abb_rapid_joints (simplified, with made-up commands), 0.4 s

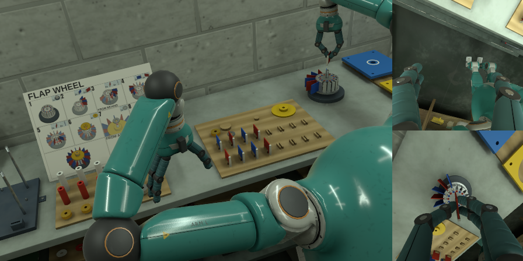R joints 139 84 -102 60 -73 106 -20, 546 -488 163, -8 -3 -100, -91 -40 9, 0, tips 0 -9 145, 12 6 146, -12 7 146. L joints 150 109 -78 127 -51 111 -32, 311 318 208, 0 0 -100, 0 -100 0, 126, tips 0 75 145, 12 -74 147, -12 -74 147. Torso joints 365. Base. Camera -270 594 777, 71 -41 -57, -57 -81 -13
T_ROB_R: MoveAbsJ [138.7,83.8,-101.7,60.0,-72.9,105.7,-20.4], v10, fine, tool0;
T_ROB_R: g_MoveTo 0.0;
T_ROB_R: Set_thumb [0.0,-8.6,144.8];
T_ROB_R: Set_index [11.5,6.1,146.4];
T_ROB_R: Set_middle [-11.5,7.2,145.9];
T_ROB_L: MoveAbsJ [149.6,108.8,-78.5,127.4,-50.6,111.5,-32.3], v10, fine, tool0;
T_ROB_L: g_MoveTo 126.1;
T_ROB_L: Set_thumb [0.0,75.1,145.4];
T_ROB_L: Set_index [11.5,-74.1,146.5];
T_ROB_L: Set_middle [-11.5,-74.1,146.5];
Set_torso [365.0];
Set_base [0.0,0.0,0.0];

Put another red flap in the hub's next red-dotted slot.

T_ROB_R: MoveAbsJ [132.4,83.9,-102.3,54.6,-73.4,100.7,-22.0], v200, fine, tool0;
T_ROB_R: Set_thumb [0.0,0.8,140.5];
T_ROB_R: Set_index [11.5,-1.6,142.9];
T_ROB_R: Set_middle [-11.5,1.4,143.4];
Set_base [0.2,0.1,0.0];
